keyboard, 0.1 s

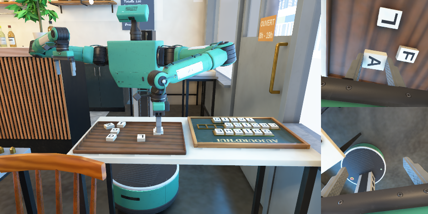R -534 175 1215, 0 100 0, -90 0 43, 110. L -10 361 862, 0 100 -1, -4 1 100, 43. Base. Camera 429, 0 30 95, 100 1 0

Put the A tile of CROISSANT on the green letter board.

L> d12 r1 w5 q7 x9
